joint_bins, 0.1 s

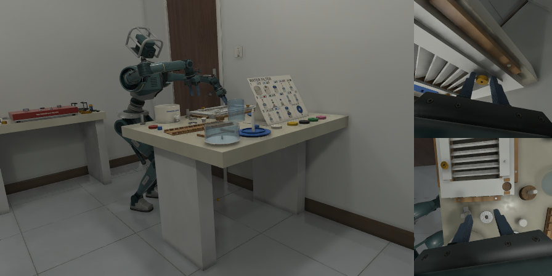R joints 103 43 -93 102 -77 77 170, 476 -124 913, 10 28 -96, 93 -37 0, 48. L joints 82 60 -90 97 66 -60 42, 573 326 794, 50 -1 -87, 2 100 0, 33. Torso joints 260. Base. Camera 1205 -1986 1055, -33 92 -22, 94 32 -6

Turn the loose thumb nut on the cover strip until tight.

128 128 128 128 128 128 128 110 136 120 121 115 144 117 117 77 128 128 128 128
